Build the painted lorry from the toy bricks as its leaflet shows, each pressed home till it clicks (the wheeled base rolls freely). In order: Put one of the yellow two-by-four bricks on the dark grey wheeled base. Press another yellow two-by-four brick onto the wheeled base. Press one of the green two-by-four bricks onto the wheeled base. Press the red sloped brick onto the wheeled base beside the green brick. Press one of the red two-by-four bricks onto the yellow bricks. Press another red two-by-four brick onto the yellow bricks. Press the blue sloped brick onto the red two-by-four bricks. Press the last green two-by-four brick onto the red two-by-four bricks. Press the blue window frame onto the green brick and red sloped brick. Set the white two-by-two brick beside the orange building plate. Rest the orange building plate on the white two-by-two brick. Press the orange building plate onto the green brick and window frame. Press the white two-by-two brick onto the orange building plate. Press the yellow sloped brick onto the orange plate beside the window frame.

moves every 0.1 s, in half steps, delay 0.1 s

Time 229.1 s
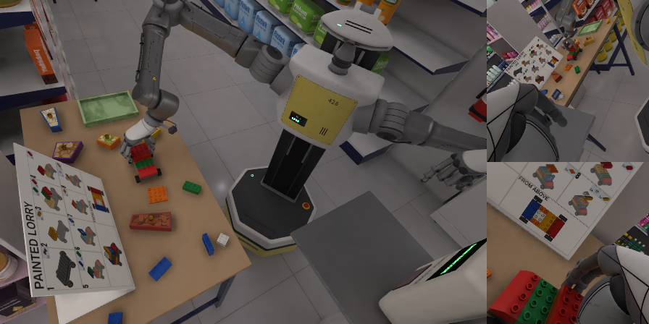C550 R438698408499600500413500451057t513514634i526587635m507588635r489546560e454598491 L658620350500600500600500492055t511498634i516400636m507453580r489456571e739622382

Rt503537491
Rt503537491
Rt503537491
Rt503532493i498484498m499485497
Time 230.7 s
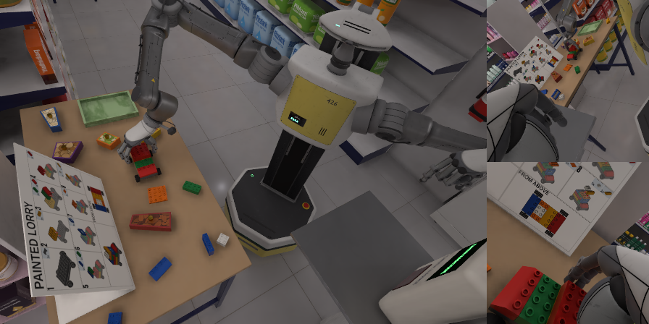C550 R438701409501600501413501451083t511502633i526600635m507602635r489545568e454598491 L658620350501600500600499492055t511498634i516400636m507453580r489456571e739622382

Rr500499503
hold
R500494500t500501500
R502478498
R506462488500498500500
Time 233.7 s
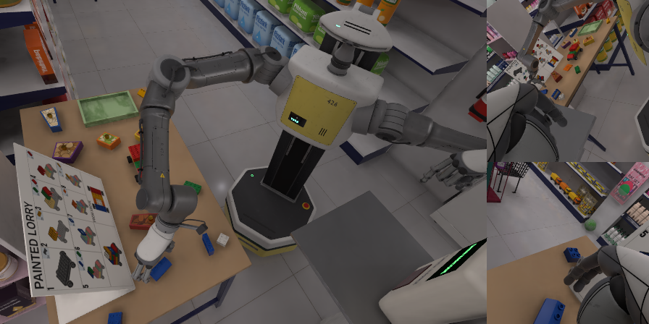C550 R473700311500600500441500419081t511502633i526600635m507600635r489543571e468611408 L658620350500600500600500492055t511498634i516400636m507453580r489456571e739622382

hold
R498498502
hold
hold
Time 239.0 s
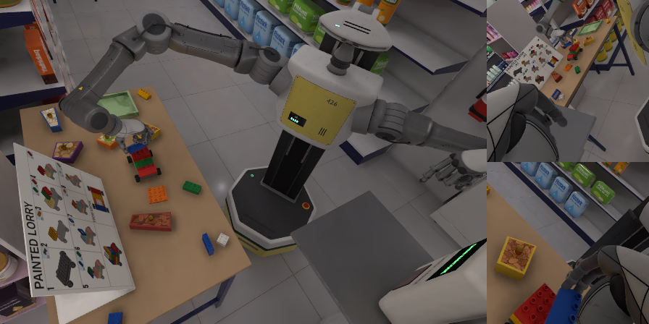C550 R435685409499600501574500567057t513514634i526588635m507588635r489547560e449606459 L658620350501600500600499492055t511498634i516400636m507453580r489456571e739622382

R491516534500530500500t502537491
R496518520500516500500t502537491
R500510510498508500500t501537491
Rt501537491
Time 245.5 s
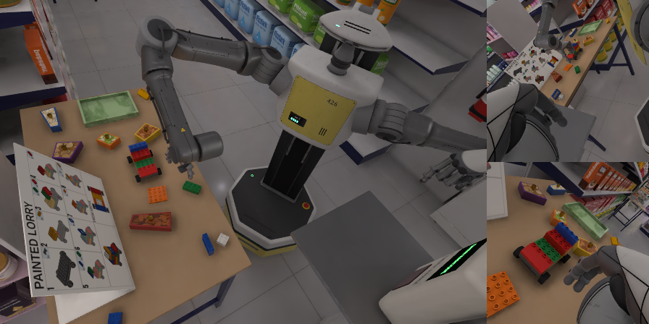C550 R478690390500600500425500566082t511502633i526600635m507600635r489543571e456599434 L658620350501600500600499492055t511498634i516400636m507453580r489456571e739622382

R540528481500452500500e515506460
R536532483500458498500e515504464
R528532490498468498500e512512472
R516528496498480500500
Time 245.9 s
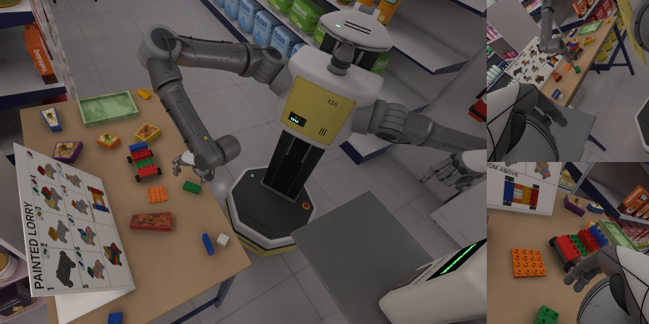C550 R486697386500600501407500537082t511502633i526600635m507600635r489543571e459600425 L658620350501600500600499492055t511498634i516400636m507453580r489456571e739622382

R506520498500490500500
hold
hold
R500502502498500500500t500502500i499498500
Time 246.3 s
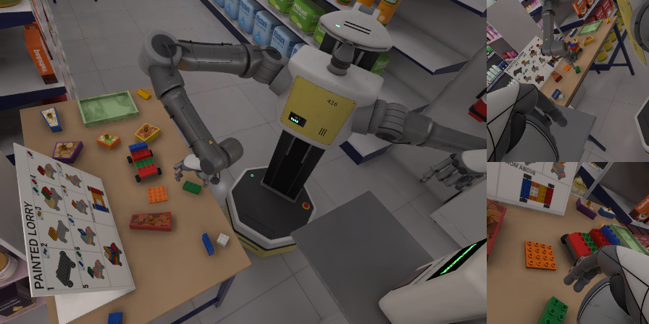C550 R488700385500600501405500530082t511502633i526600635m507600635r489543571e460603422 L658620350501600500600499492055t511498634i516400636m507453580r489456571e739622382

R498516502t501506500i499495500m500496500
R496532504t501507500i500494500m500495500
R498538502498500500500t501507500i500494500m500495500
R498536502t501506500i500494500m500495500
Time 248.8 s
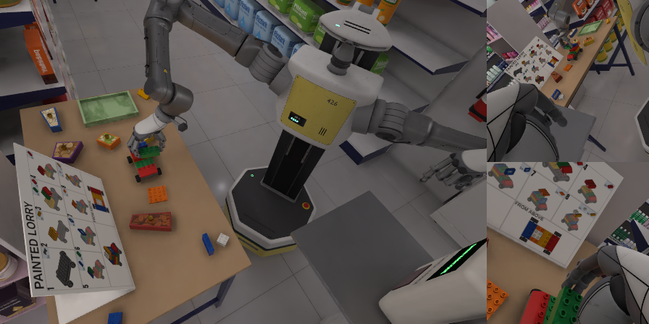C550 R447683402500600499408500461057t513515634i526588635m507589635r489547560e454592486 L658620350500600500600500492055t511498634i516400636m507453580r489456571e739622382

R456508525500480500500t503537491
R480516512500492500500t503537491
R494512504t503537491
R500504502498500500500t503537491
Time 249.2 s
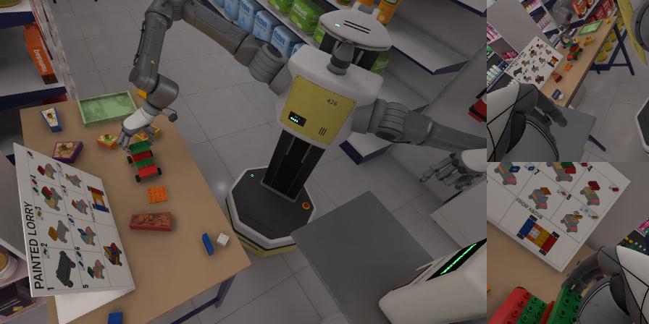C550 R439685407500600499414500449057t513515634i526588635m507589635r489547560e457595498 L657620350501600500600499492055t511498634i516400636m507453580r489456571e739622382

Rt503537491
Rt503537491
Rt503537491m499482496
R500498500t503537491
R500498498t503537491
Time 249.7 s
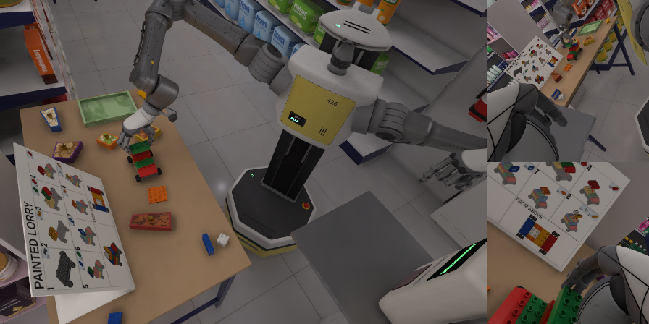C550 R439686407500600498414499449057t513515634i526588635m507589635r489547560e457595499 L658620350501600500600499492055t511498634i516400636m507453580r489456571e739622382

R502498498t503537491
Rt503537491i499480497
Rt503537491
Rt503537491
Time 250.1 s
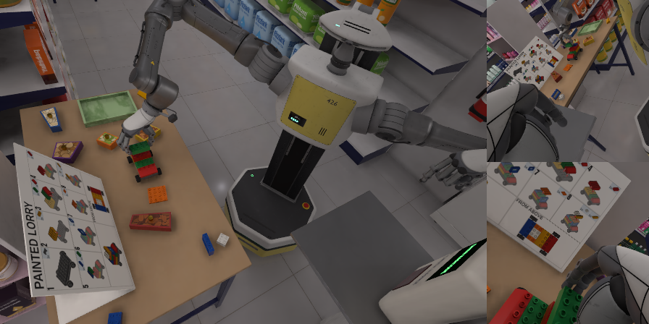C550 R439686407500600498414499449057t513515634i526588635m507589635r489547560e457595498 L658620350501600500600499492055t511498634i516400636m507453580r489456571e739622382

Rt503537490
R500502502t503537490
R500512502t503537491
R500518504t503537491
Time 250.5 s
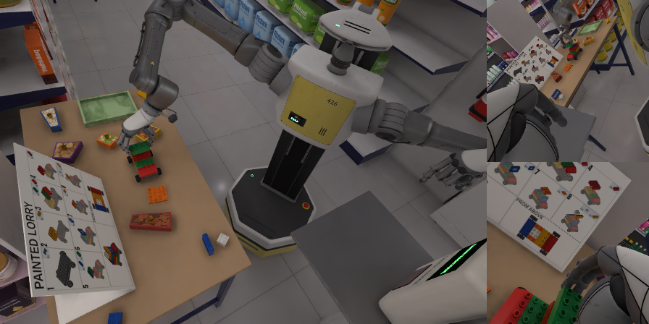C550 R439686407500600498414499449057t513515634i526588635m507589635r489547560e457595498 L658620350501600500600499492055t511498634i516400636m507453580r489456571e739622382

R498516506t503537491
R498512508t503537491
R498508508t503537491
R498506506t503537491
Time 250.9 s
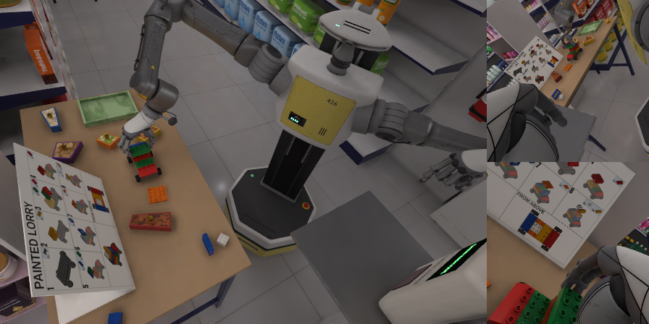C550 R439690408500600498414499449057t513515634i526588635m507589635r489547560e456596497 L658620350501600500600499492055t511498634i516400636m507453580r489456571e739622382

R498506502t503537491
R500506502t503537491
R502506502t503537491
R502508502t503537491
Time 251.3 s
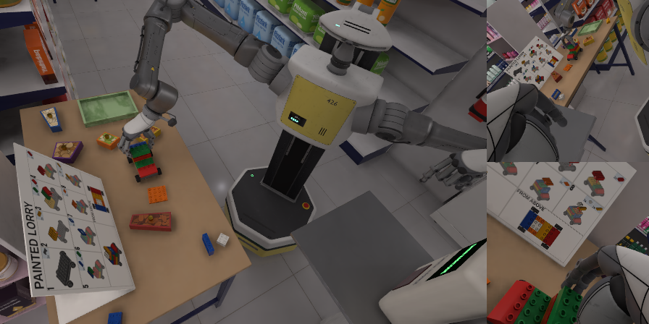C550 R438692408500600498414499449057t513515634i526588635m507589635r489547560e456596497 L658620350501600500600499492055t511498634i516400636m507453580r489456571e739622382

R502510500t503537490i498480497
R500514500t503537490
R500524502t503537491
R500530504t503537491
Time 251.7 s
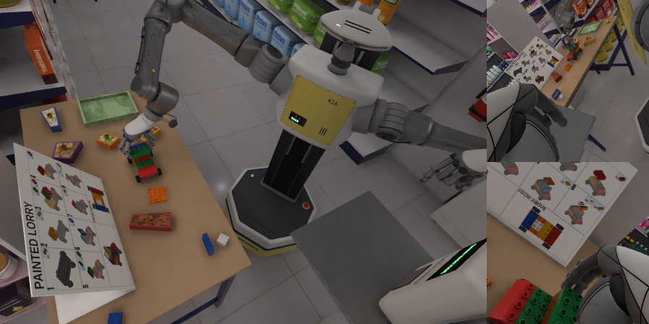C550 R439692407500600498414499449057t513515634i526588635m507588635r489547560e456596496 L658620350500600500600500492055t511498634i516400636m507453580r489456571e739622382

R498530504t503537491e494502482
R498530506t503537491e496500484
Rt503537491e496502486
Rt503537491
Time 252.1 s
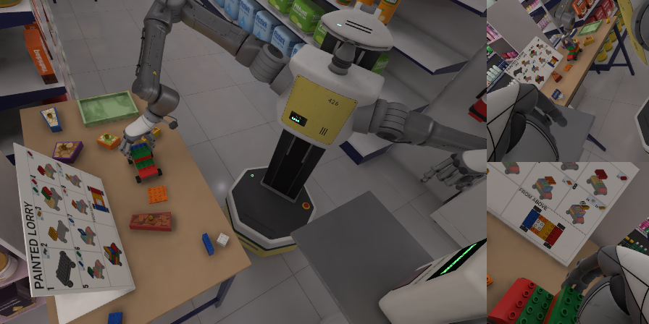C550 R439694407499600497414498449057t513514634i526588635m507588634r489547560e455596494 L658621350500600500600500492055t511498634i516400636m507453580r489456571e739622382

Rt503537491
Rt503538491
R498524508t502529495i499486499m499487498
R498512508t501510499i499495500m500495500
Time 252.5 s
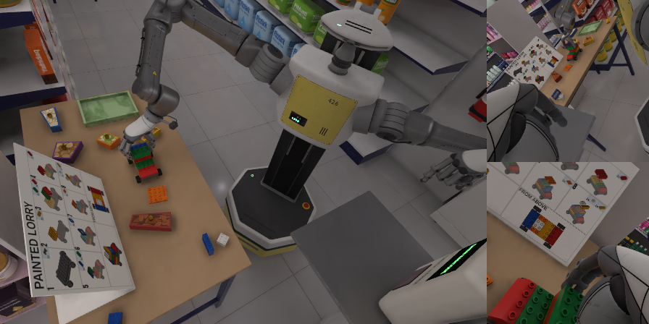C550 R439694407499600497414498449057t513514634i526587635m507588634r489547560e455596494 L658620350500600500600500492055t511498634i516400636m507453580r489456571e739622382

R498502506t500499500i500501500m500500501
R500500504m501500500
Ri500501500m500501500
Rt500501500
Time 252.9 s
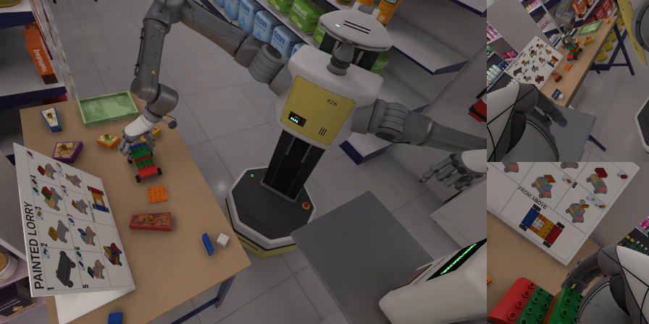C550 R438694407500600498414499449061t512512634i526589635m507589635r489547560e455596495 L657620350501600500600499492055t511498634i516400636m507453580r489456571e739622382

Rt500498500i500503500m500503500
Rt499493500i500507500m500507500r500499503
Rt499491500i500510500m500511500r500497506
R500500504t499492500i500509500m500510500r500497507
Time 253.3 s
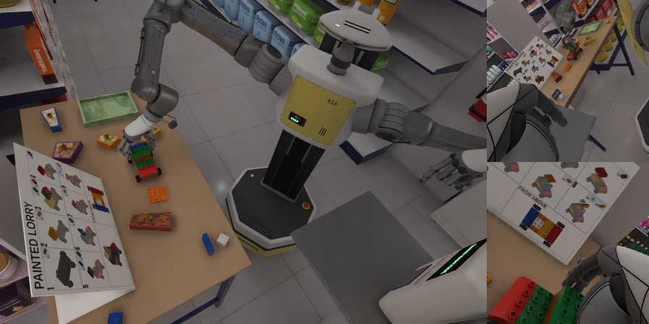C550 R439694408500600498414499449071t512508634i526595635m507595635r489546562e455596495 L658620350501600500600499492055t511498634i516400636m507453580r489456571e739622382

Ri500503500m500504500r500498507
R502500504t500499500
Rm500498500r500500503
hold
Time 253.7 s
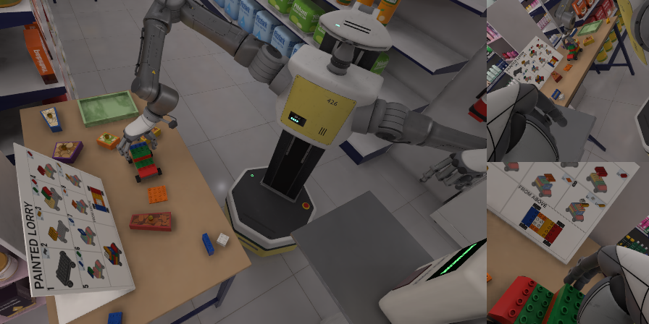C550 R439694408500600498414499449082t511502634i526600635m507601635r489543570e455596495 L658620350501600500600499492055t511498634i516400636m507453580r489456571e739622382

Rr500500501
R500488502
R500470502
R502456502
R502450500
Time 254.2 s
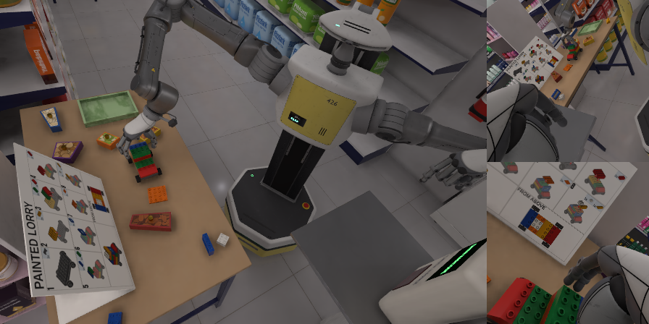C550 R439691408500600498414499449081t511502634i526600635m507600635r489543571e456596497 L657620350501600500600499492055t511498634i516400636m507453580r489456571e739622382

R500460500
hold
R500496502
hold
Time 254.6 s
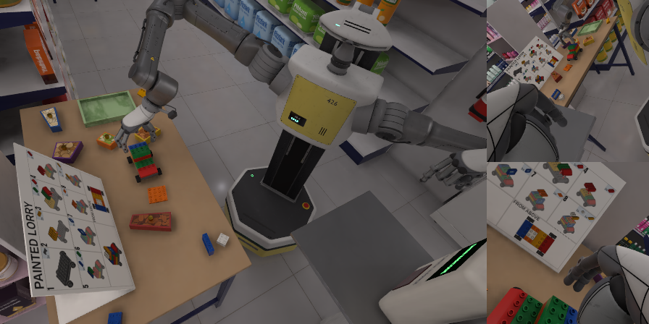C550 R439683408500600498414499449081t511502634i526600635m507600635r489543571e458595501 L658620350501600500600499492055t511498634i516400636m507453580r489456571e739622382

hold
Ri499501500m499499500
Rt499497501i497504501m499487499
Rt499492500i494508500m498459480
Rt498490499i493509499m499452459
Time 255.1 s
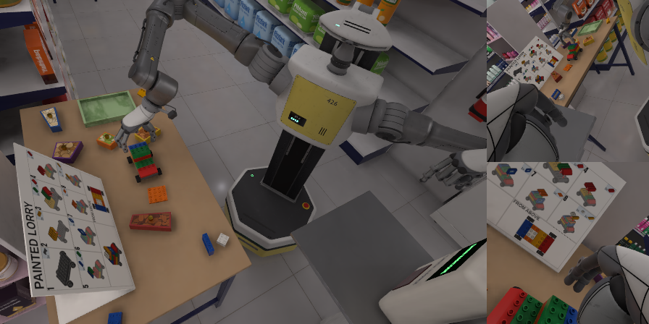C550 R439683408500600498414499449081t511502634i525602636m507596635r489543571e458595501 L658620350501600500600499492055t511498634i516400636m507453580r489456571e739622382

Rt499491499i494507498m501466454
Ri496504499
Rm501497489
Rm500499494
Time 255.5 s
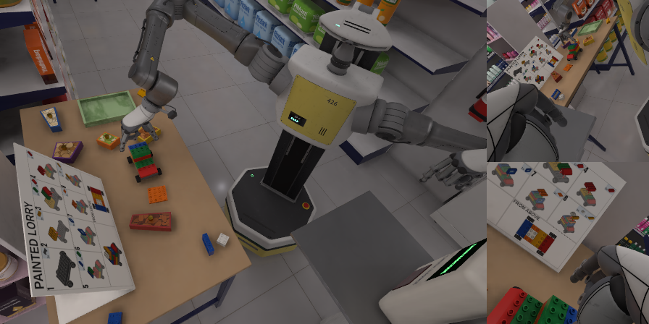C550 R439683408500600498414499449074t509490633i517612634m506548587r489543571e458595501 L658620350501600500600499492055t511498634i516400636m507453580r489456571e739622382

Rm500500495
R506496492500504500500t501505501i500497501
R518490476500514500500t501509501i500494501
R533488453500526500500t502511501i500491501
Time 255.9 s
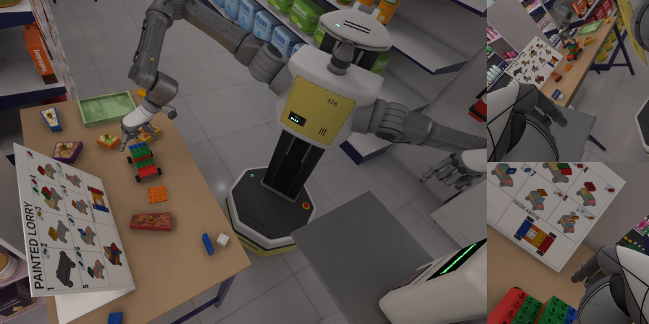C550 R439683407500600498413499450072t509491633i516611635m506547581r489543571e457595500 L658620350501600500600499492055t511498634i516400636m507453580r489456571e739622382

R549490431502538500500t501504500i500495500e478470372
R561494417502546500500t500503500i500496500e484468338
R569498411502550502500e493478326
R573502413502550502500t500513501i500486502m500500498r500500498e509492320
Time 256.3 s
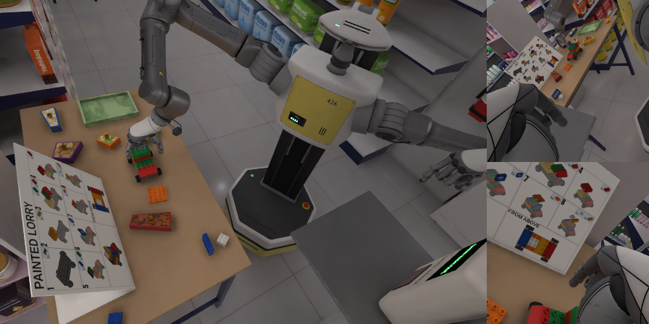C550 R449681393500600498403500475059t510500634i516603635m507547580r489543571e453590475 L657620350501600500600499492055t511498634i516400636m507453580r489456571e739622382

R577508417502550500500t500501500i500498500m500499500r500500501e521504330
R581512419500550500500t499504500i500495500m500500499r500501500e536512337
R583516421500550500500t500513499i501487499m500500497r500501498
R583516423500550500500t499498499i500502499m500500501r500500501
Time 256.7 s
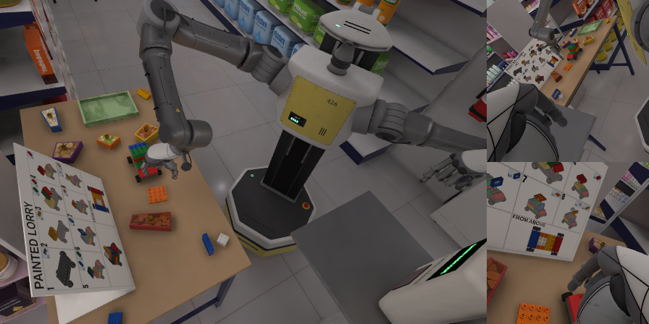C550 R465683374499600499401500514050t511505635i516596636m507547580r489544571e458590438 L658620350501600500600499492055t511498634i516400636m507453580r489456571e739622382

R583518423500548498500t499493499i500508499m500500502r500499501
R581520423500548498500
R581520423500550498500
R579520423500550500500
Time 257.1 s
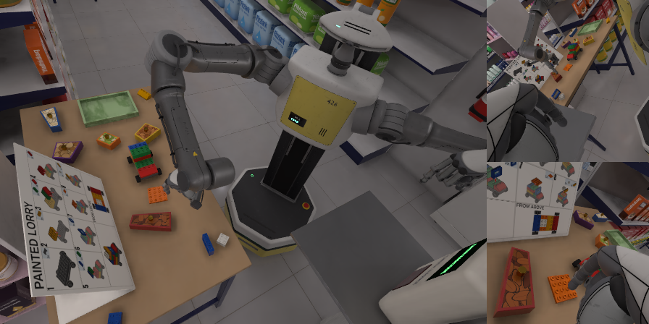C550 R483687357499600500414499550053t511504634i516598635m507547580r489543571e470598410 L658620350501600500600499492055t511498634i516400636m507453580r489456571e739622382

R575518425498548500500
R569520429498546498500e579550423
R561526435498542498500e583540433
R545528449498532500500e569538451
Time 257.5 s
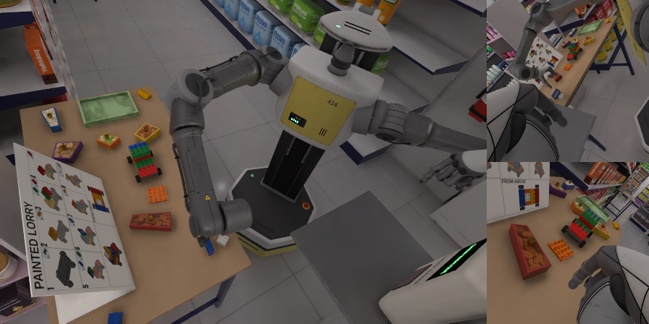C550 R501692339500600501439499579055t511502634i516599635m507547580r489543571e487610390 L658620350501600500600499492055t511498634i516400636m507453580r489456571e739622382

R524526470498518500500e542534473
R508518488496508500500e520518488
R500508500e506506496
Re498504502
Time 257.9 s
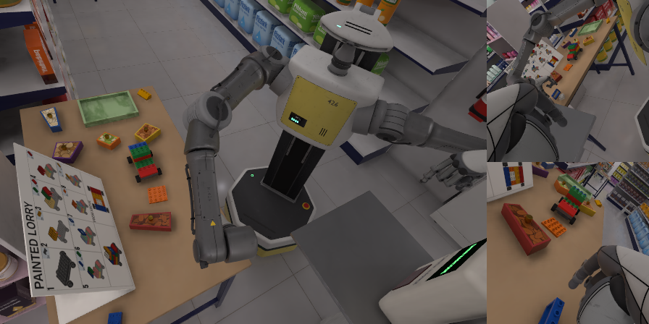C550 R508698331500600501453499588055t511502634i516599635m507547580r489543571e497616382 L658620350501600500600499492055t511498634i516400636m507453580r489456571e739622382

hold
hold
R496514500t501504500i500496500
R494532500500498498500t501505500i500494500
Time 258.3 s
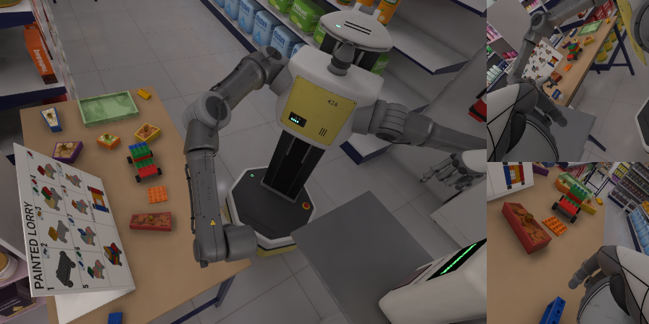C550 R508698331500600500453500588055t511502634i516599635m507547580r489543571e497616383 L658620350500600500600500492055t511498634i516400636m507453580r489456571e739622382

R496540500t501505500i500494500
R498536502t501505500i500494500
R498524504t501505500i500494500
R500512502t501505500i500494500
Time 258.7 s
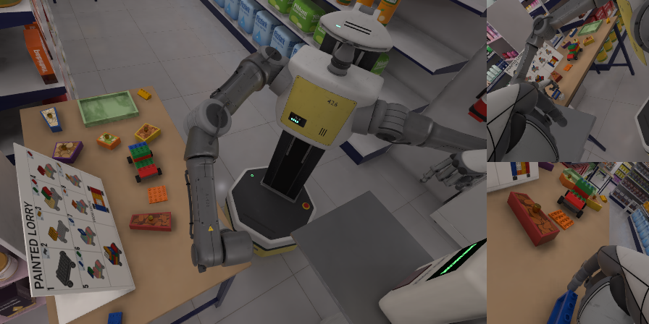C550 R507706331501600500452500588046t512508634i516592635m507547580r489543571e498622382 L658620350501600500600499492055t511498634i516400636m507453580r489456571e739622382

R500504502500500500500t501504500i500495500
Rt500500501i500499500
Rt500508500i500491500m500500498r500500499
Rt501518498i501482498m500500496r500500497
Rt501524497i502477497
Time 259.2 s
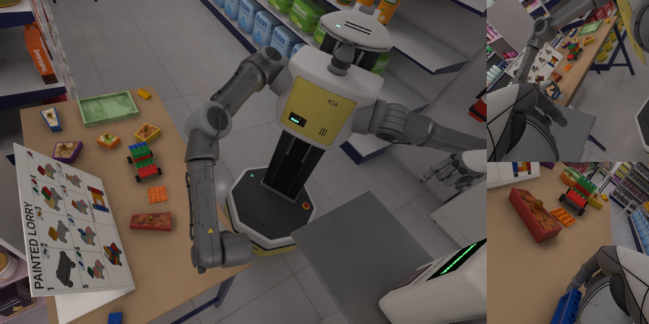C550 R507708331501600500452500588040t512511634i516588635m507547580r489543571e498623382 L658620350500600500600500492055t511498634i516400636m507453580r489456571e739622382

Rt501523497i502477496m500500497r500500497
R498496504t501523497i502476496m500500497r500500497
R496480508500496500500t501524497m500500497r500500497
R488460514500490500500t501524496m500500497r500500497
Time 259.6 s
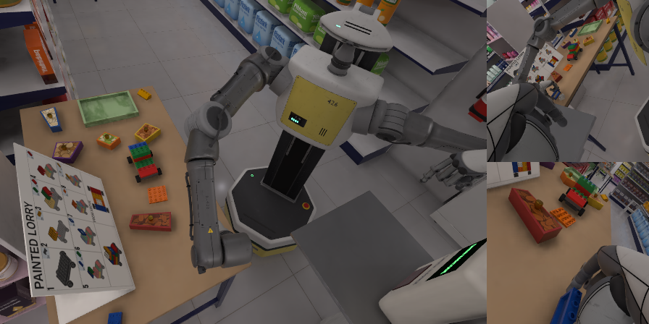C550 R507708331501600500452500588038t512512634i516586635m507547575r489543567e498623382 L658620350500600500600499492055t511498634i516400636m507453580r489456571e739622382

R469450536500474500500t501524496i503477496m500500497r500501497
R451452559500458500500t501524496m500500497r500501497
R439464571500450500500t501524497m500500497r500501497
R433476573500448500500t501523497m500500497r500501498
